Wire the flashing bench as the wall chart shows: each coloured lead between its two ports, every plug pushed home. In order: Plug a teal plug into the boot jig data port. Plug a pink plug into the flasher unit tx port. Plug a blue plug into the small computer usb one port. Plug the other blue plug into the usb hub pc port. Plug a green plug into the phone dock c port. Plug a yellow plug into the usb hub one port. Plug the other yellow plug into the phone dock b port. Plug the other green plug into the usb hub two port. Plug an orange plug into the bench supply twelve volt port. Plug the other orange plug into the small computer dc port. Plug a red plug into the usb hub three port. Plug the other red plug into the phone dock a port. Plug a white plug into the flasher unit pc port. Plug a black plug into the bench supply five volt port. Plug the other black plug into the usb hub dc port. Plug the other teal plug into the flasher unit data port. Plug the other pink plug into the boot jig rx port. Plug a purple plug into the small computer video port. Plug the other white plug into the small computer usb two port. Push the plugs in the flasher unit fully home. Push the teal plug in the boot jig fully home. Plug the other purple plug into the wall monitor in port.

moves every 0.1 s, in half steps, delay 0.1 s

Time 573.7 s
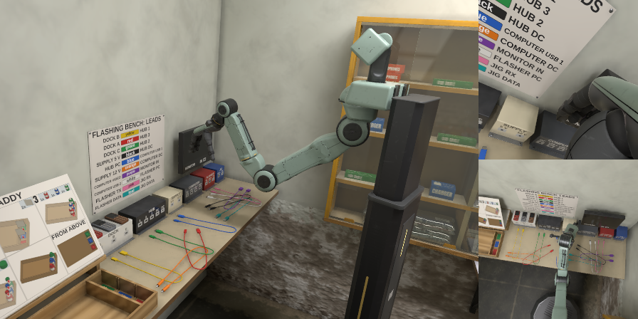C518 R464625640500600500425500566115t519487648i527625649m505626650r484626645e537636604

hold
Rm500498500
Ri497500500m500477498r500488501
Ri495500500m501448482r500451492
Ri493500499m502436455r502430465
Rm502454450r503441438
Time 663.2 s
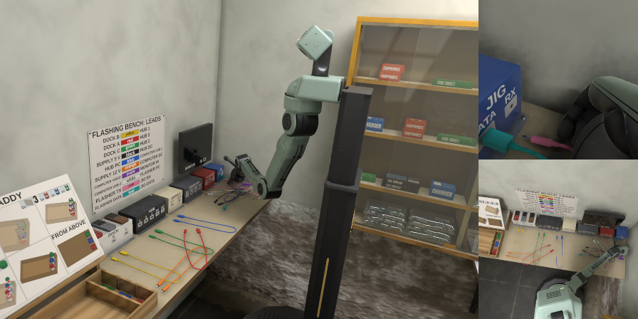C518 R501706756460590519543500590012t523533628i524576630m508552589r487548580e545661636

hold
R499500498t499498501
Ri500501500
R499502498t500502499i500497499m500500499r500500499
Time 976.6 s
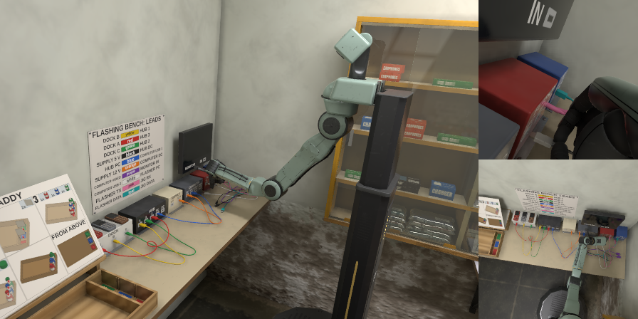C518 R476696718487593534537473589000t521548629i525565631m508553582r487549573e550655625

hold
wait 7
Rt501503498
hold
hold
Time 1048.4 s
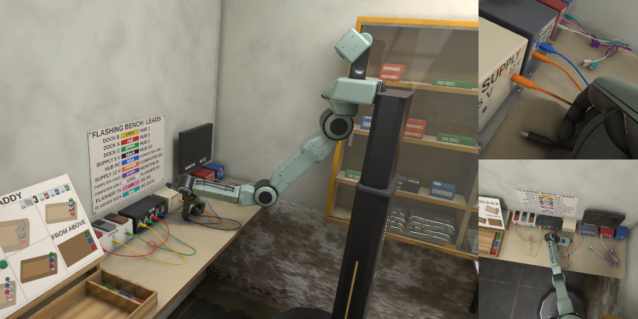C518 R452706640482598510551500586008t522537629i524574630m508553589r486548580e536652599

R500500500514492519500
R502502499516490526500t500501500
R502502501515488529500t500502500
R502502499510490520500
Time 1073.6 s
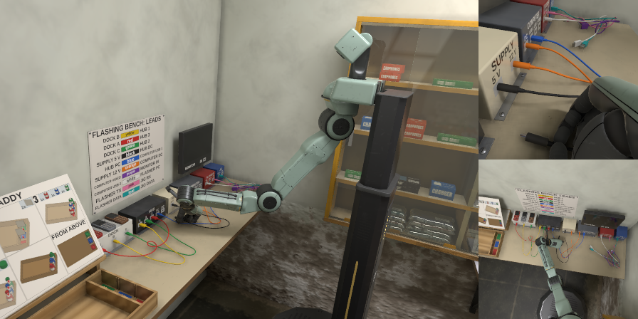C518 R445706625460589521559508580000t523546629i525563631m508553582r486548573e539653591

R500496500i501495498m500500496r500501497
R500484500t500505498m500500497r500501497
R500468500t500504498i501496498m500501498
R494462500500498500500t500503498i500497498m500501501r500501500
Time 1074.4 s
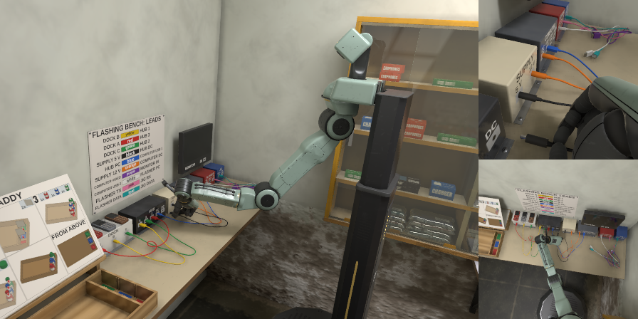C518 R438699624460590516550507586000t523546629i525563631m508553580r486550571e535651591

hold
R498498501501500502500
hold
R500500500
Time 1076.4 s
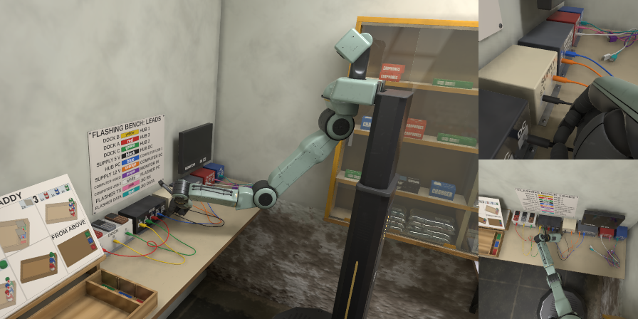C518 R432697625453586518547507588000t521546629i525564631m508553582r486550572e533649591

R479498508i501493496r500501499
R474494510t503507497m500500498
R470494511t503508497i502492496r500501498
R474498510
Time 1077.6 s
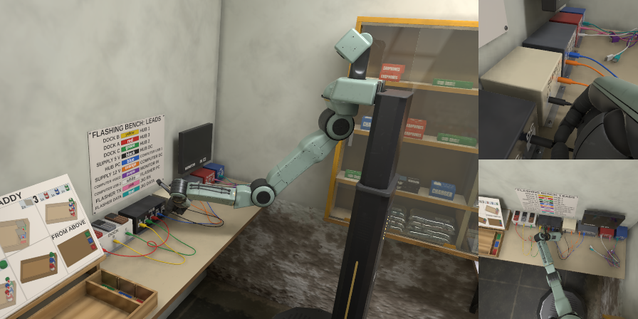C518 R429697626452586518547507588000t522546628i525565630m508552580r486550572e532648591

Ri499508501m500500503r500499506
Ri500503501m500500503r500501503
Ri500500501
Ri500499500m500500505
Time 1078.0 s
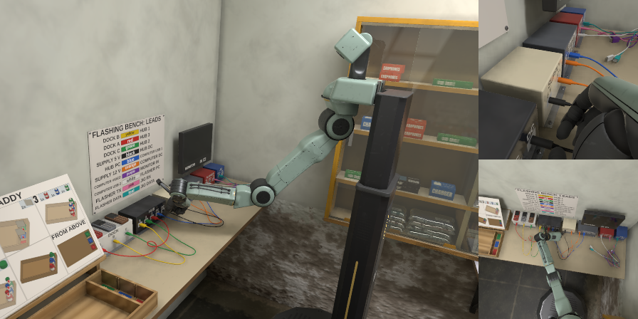C518 R429697626452586518547507588004t522540629i524574631m508552585r487548580e531648591

R500502500
Rt500501500
hold
hold
R503486497t500497500i499503500
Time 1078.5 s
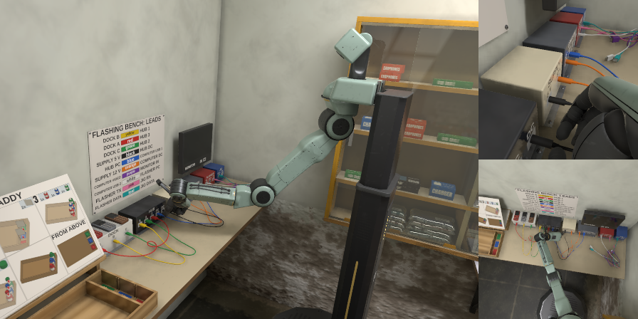C518 R429697626452586518546507588003t522540629i524573631m508552589r487549580e531648591

R507470496t500493500i499507500
R518456490t500489502i499510500
R531452491500498500500t501489501i499510500
R543468512498488501500t500489501i499510500
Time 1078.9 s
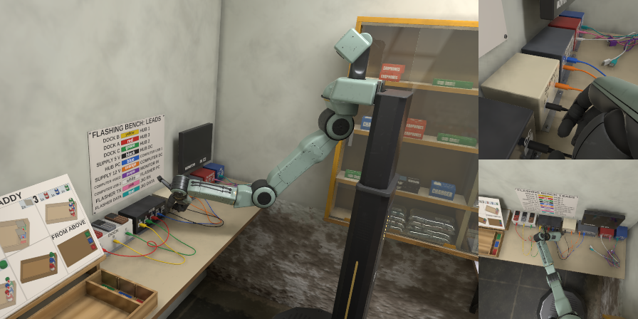C518 R431691625452586518546507588013t522534629i523579631m508552589r487549580e533649591

R551490539498478499500t498489504i498510505
R558502556498472499500t497489510i498508509
R567502564496468499500t497490514i498510515
R576500571496462499500t499491513i499507513
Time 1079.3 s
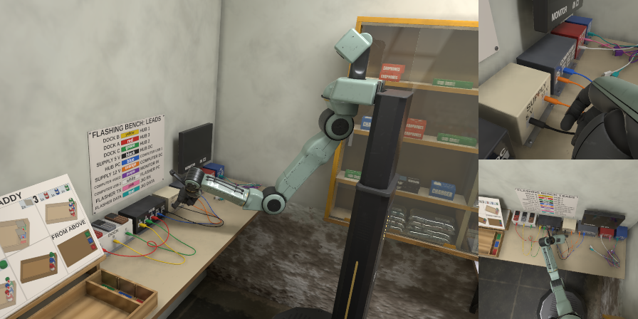C518 R442687631451586510533509594034t521520635i521592636m508552589r487549580e547659595

R579500575496460499500t502494508
R582500578496460499500i500504504
R579500577495460497500t501500501
R576500573495460497500t500499501
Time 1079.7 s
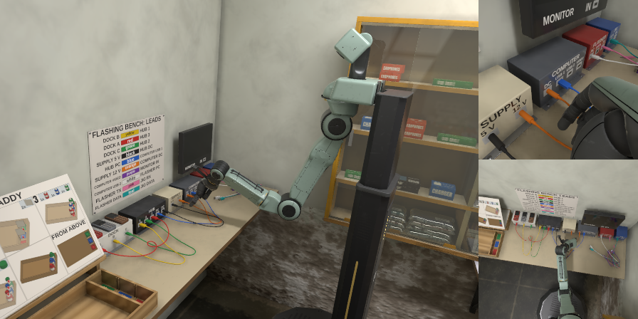C518 R458687647451587491504512599047t521510648i520601649m508552589r487549580e567667602

R576500571495462497500
R576500571497462497500t499498500
R573500570497462497500
R573502570497462497500t499500500
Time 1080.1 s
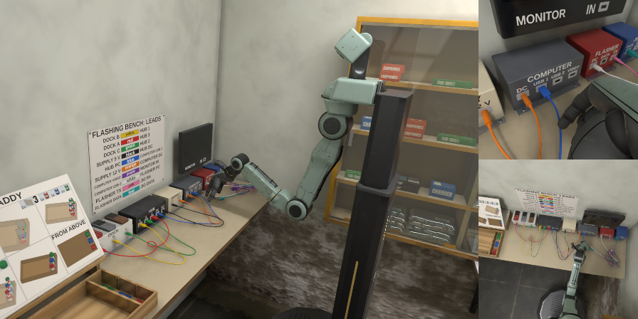C518 R475687663459587474475516595049t521509649i520603650m508552589r487549580e577670608

R574502572499462496500
R574508572498460494500
R571516569498458494500
R550516548499470496500
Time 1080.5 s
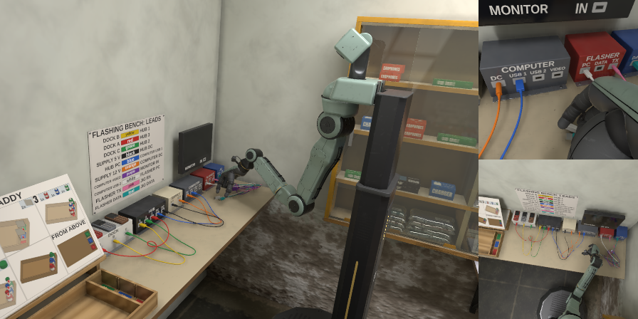C518 R491688678471588462448519583049t520509649i520603650m508552589r487549580e579668617

R521506521
hold
hold
hold
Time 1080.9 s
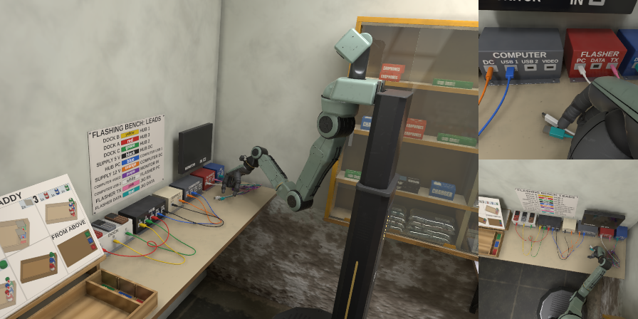C518 R498690685477588458438520576049t520509649i520603650m508552589r487549580e579667623

hold
hold
R500502500
hold
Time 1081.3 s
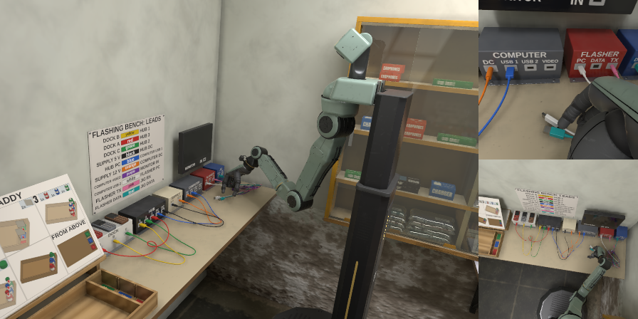C518 R498690685478588458438520576049t520509649i520603650m508552589r487549580e579667622

hold
R480514489
R464526477
R473530481
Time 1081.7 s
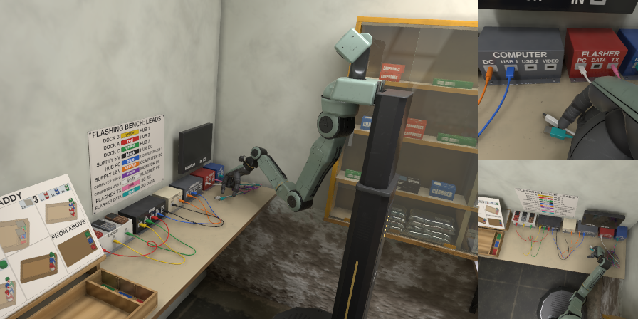C518 R497691684477588458438520576049t520509649i520603650m508552589r487549580e579667622

R488524493500500500500
R493514511
R490504524
R488500529
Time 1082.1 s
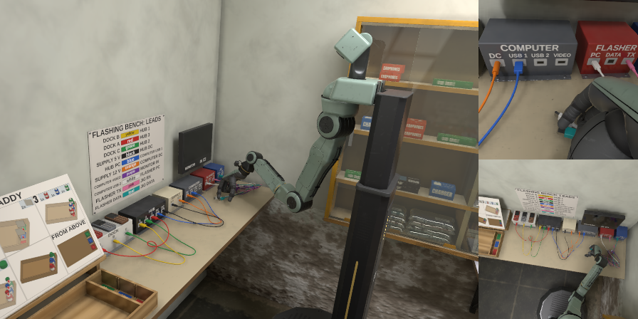C518 R492696682478588458438521576049t520509649i520603650m508552589r487549580e578667621

R489500526
R494500516
R501498504
R515496495
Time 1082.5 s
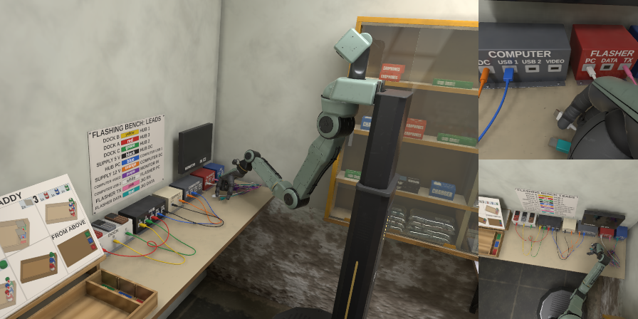C518 R490696687478588458438521576049t520509649i520603650m508552589r487549580e575665625

R526492490
R531496486
R530502487
R519510492
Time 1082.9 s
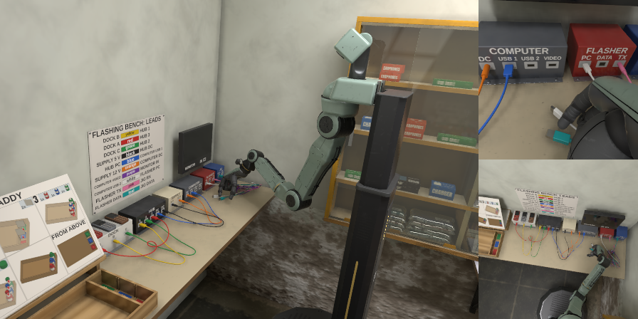C518 R495695686478588458438520576049t520509649i520603650m508552589r487549580e578667623

R506510498
R502510499
Ri499500499
R511508488i498501499
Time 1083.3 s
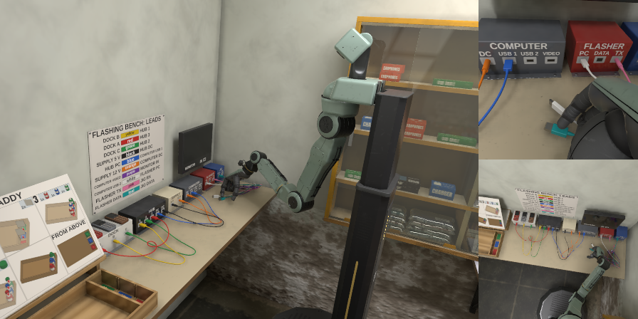C518 R497696685477588459438519576049t520509649i521603650m508552589r487549580e580667621

R523508479
R530508474
R532508474i498497500
R534508475i498496501
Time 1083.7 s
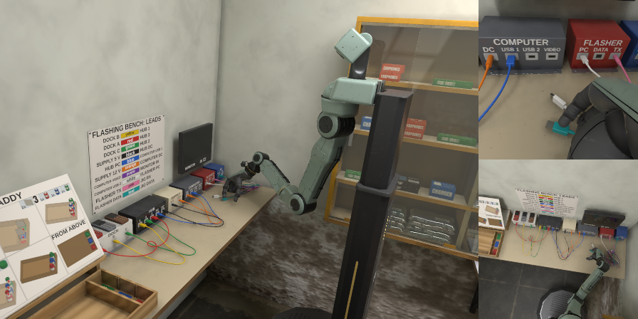C518 R501696682477588459438519576051t520509649i520606649m508552589r487549580e583669617

R537508476i498495501
R537508478
R534510481i499494500
R521510487
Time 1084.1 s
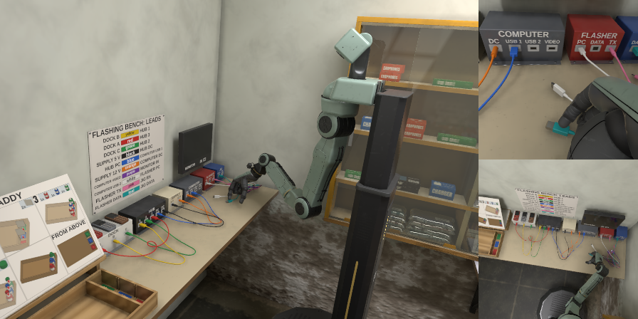C518 R508696677476588459438518576051t520509649i519605650m508552589r487549580e588671612

R508506493i499495500
R503496497
R498482501
R486464515
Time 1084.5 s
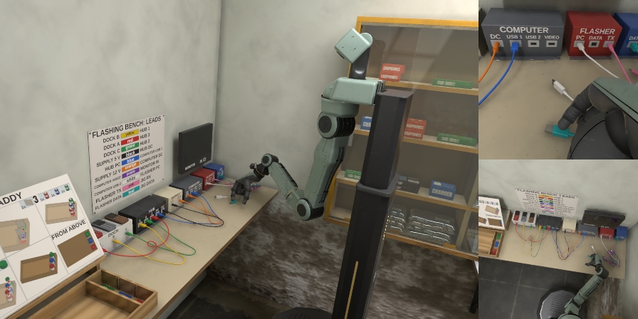C518 R511696676477588459438520576048t520509649i519601650m508552589r487549580e589671610

R476458526i501502500
R483472520i501503500
Ri501503500
hold
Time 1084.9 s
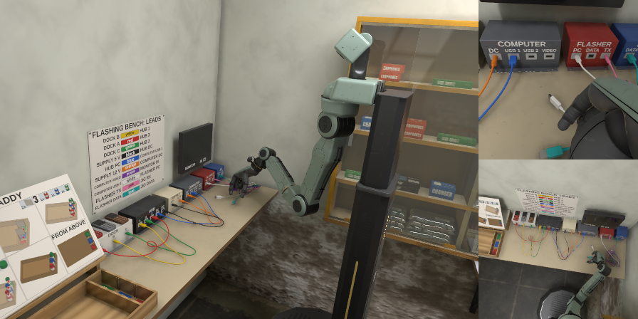C518 R508689680478588458438521576049t520509649i519601650m508552589r487549580e585669617

R499500498
R489502505
R442508530
R402516550
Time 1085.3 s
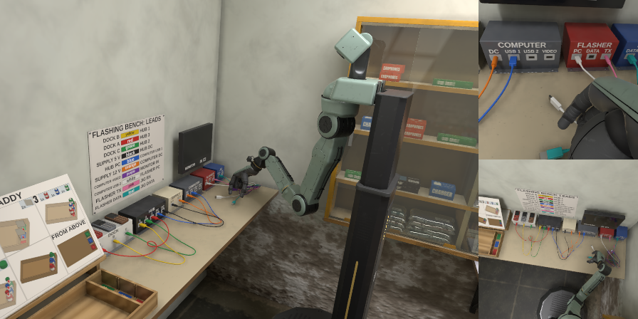C518 R507689680478588458438521576049t520509649i520603650m508552589r487549580e584669617

R424522539
R473526514
R500520500
R503512497
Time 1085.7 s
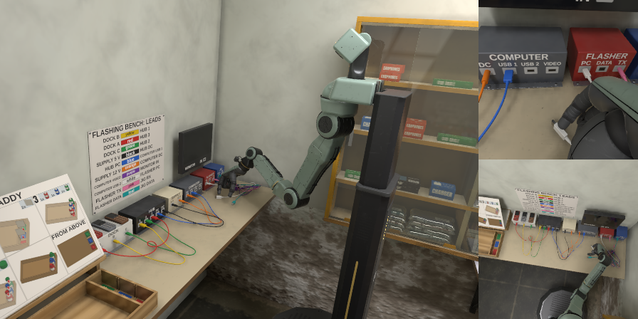C518 R492693687479588457438522575049t520509649i520603650m508552589r487549580e576665625

hold
R500504500
R501502496
R503502489
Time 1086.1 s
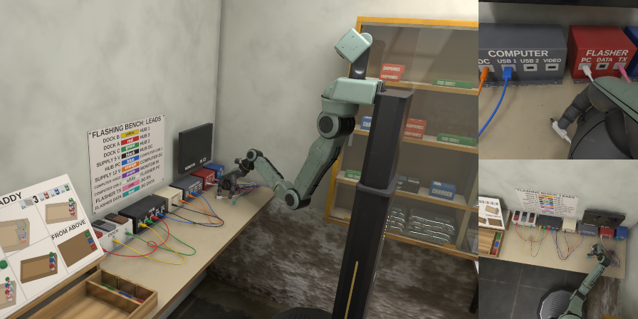C518 R493695687478588458438521576049t520509649i520603650m508552589r487549580e577666624

R502502487
R500504487
R500506487
R500508487
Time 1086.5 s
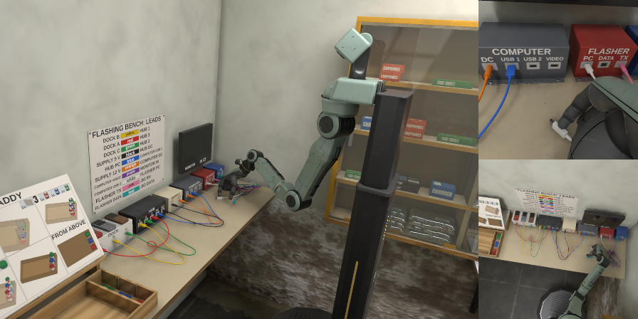C518 R493695685477588458438520576049t520509649i520603650m508552589r487549580e578667622

R500510487
R500512487
hold
R500510494
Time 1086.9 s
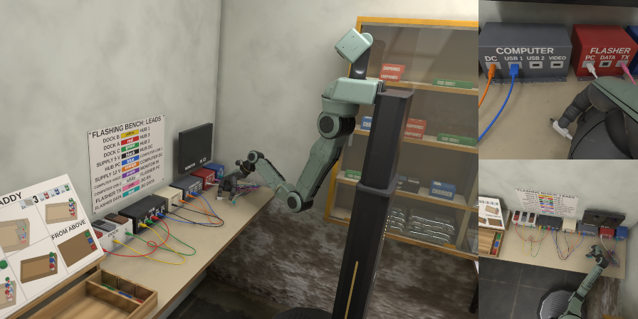C518 R494695683477588459438519576050t520509649i520605650m508552589r487549580e579667620

R500502494i500497500
R500492494
R499480498
R500470500
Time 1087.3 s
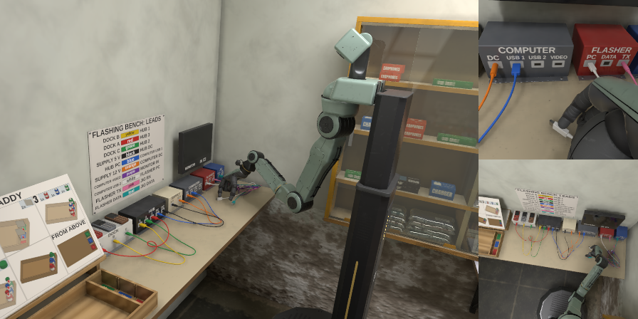C518 R494695682477588459438520576049t520509649i520603650m508552589r487549580e579667620

R501478502i500501500
hold
hold
hold
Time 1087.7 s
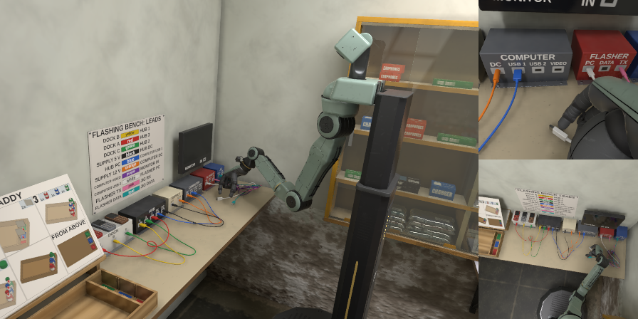C518 R494690682478588458438520576049t520509649i519603650m508552589r487549580e578667622

R507508483
R514516469
R510524476
R503528491
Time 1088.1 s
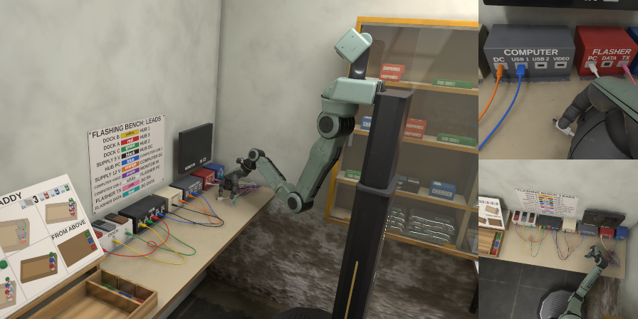C518 R495692679478588458438521576049t520509649i519603650m508552589r487549580e580668619

R501528498
R500524500
R500512500
hold
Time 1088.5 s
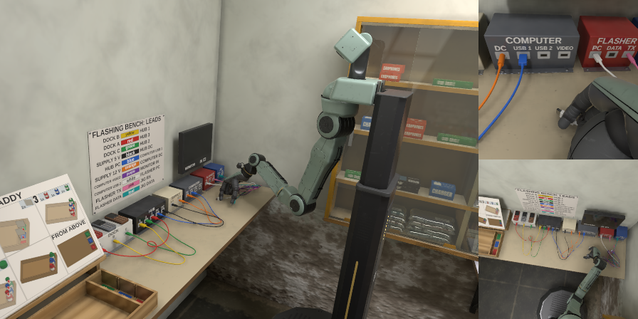C518 R496698678478588458438521576049t520509649i519603650m508552589r487549580e581669616

R499502504
R497502509
R496498514
R494492514
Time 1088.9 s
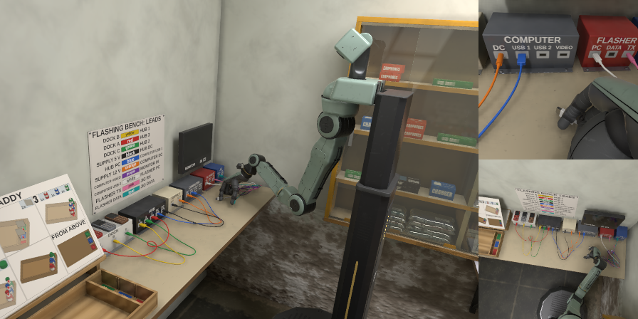C518 R495698678478588458438520576049t520509649i520602650m508552589r487549580e581669617

R494488514
R494488514
R494490514
R494494514
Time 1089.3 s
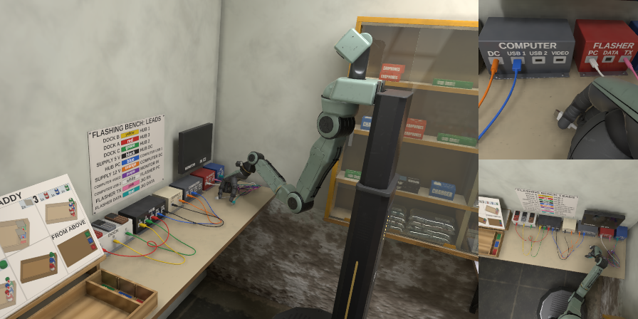C518 R494696682478588458438521576049t520509649i520603650m508552589r487549580e579668620

R495498512
R497500509
R497504505
R499506502
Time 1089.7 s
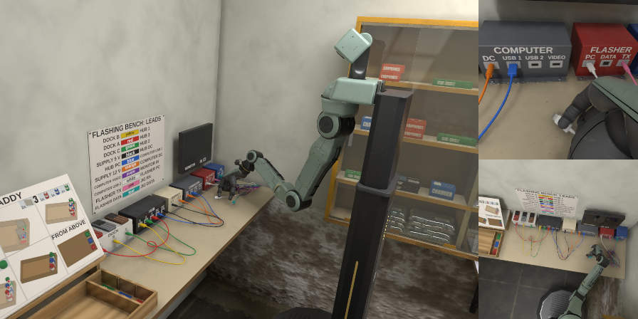C518 R493696684478588458438521576049t520509649i520603650m508552589r487549580e577667622

hold
hold
hold
hold
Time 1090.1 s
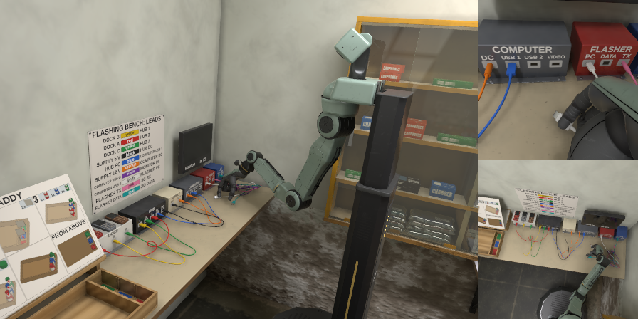C518 R493696685478588458438521576049t520509649i520603650m508552589r487549580e577667623

hold
hold
hold
R500482500t500502498i500496495
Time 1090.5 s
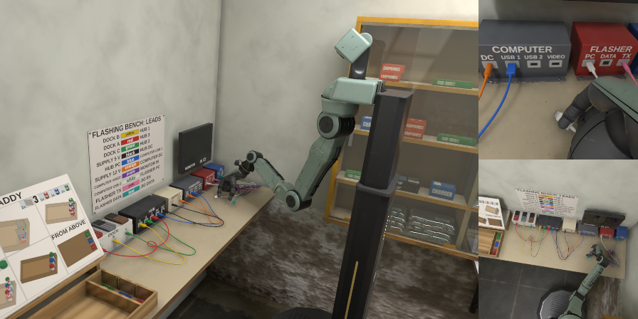C518 R493696685478588458438521576049t520509649i520603650m508552589r487549580e577667622

R501466502500502500500t500507492i500492490
R506474513504512505500t501511484i501490485
R511494524510524512500t502510482i502491485
R513504530513528515500t502508488i503491491
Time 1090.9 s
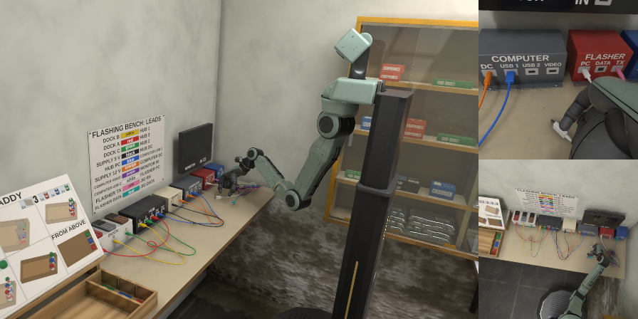C518 R493692686475588460441519578037t520517641i520594639m508552589r487549580e578667623

R514504531513530515500t501507495i502491497
R514504531515530514500t500509499i501490500
R512504528514528512500t500508499
R507506517509518508500i500495500
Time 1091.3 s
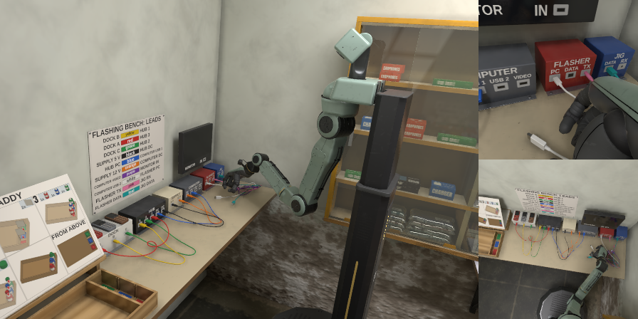C518 R495692694458587476458505591020t522528629i523582631m508552589r487549580e584669615

R502508506t500505500i500496500
R500512500t500501500i500499499
R500510500t500499499i501496498m500500499r500500499
R500508500t500498500i500499500m499500500r499500500
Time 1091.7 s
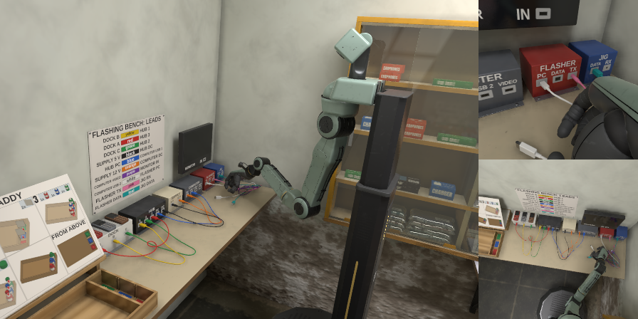C518 R496694696453586482465500594011t522535629i523576631m508552589r487549580e586670612

R500510500t500502500r500499500
R500510500t500504501m500500501r500500501
R500508500t500501500i500498500r501500500
R500508500t501504498i501495498m500500498r500501497
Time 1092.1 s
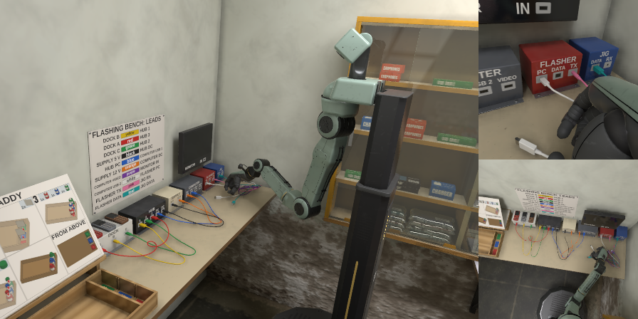C518 R496696696453586482465500594010t522535629i524575631m508552589r487548580e586670612

R500508500t500502500i500500499m500501500r500500499
Ri500502500r500500501
R500502500m500500501
Rr500500501
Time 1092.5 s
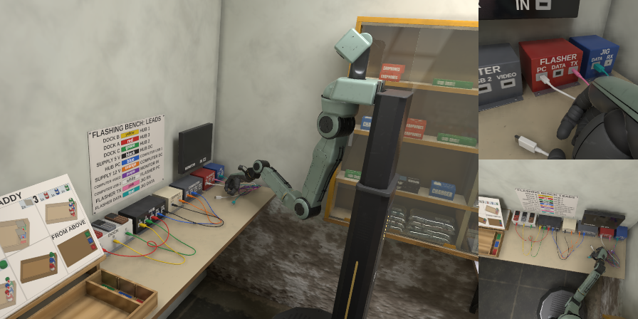C518 R496697696453586482465500594007t522538629i524574630m508553589r487548579e586670611

hold
R502500499500496500500
R513500496500480500500
R523500493500464500500
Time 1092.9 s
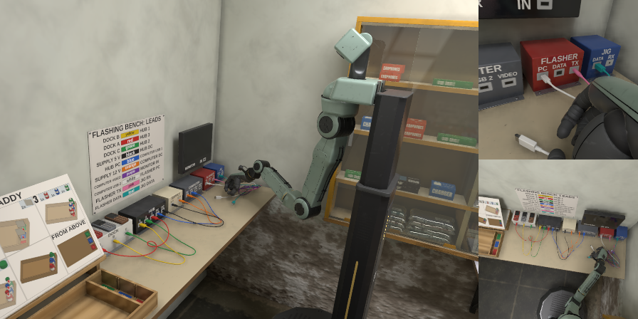C518 R496698696454586481462500593007t522538629i524575630m508552589r487549580e586670612

R529498491500456500500
R529498491500454500500
R529500491500454500500
R529500491500454500500
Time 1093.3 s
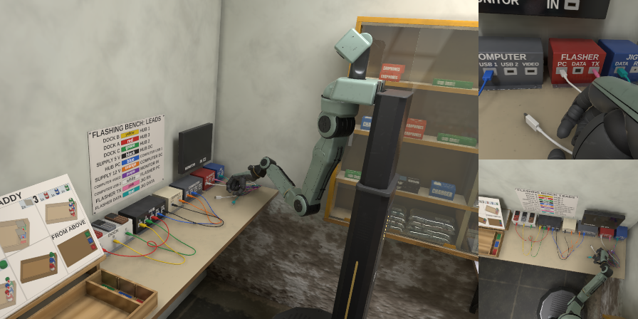C518 R503698693462587468434500576007t522538629i524575630m508552589r487549580e586670617

R528500490498454499500
R526498490498456499500
R517498495500472500500
hold
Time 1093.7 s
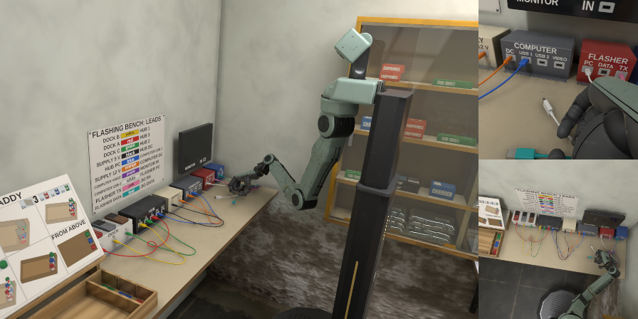C518 R509697691474587457414500551007t522538629i524575630m508552589r487549580e585667625

hold
hold
hold
hold
R490510486498496501500
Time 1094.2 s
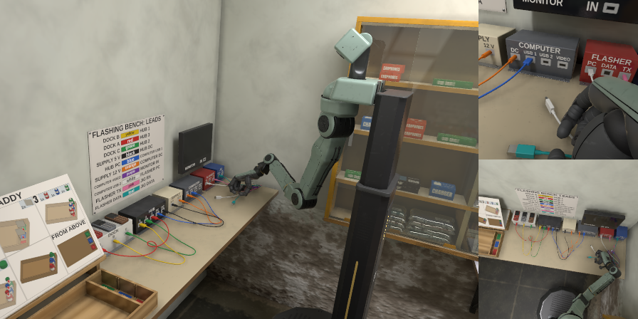C518 R509697691475587457413500549007t522538629i524575630m508552589r487549580e585667627

R480520475498494501500
R484526480500496500500
R493524490
R499514496
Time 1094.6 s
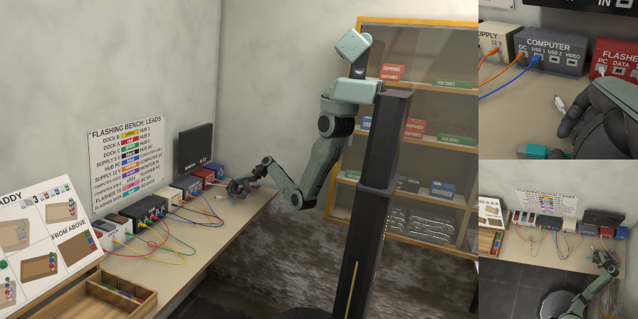C518 R507701687477586456412500547007t522538629i524575630m508552589r487549580e584667625

R500504500500500500500
hold
hold
R500514500
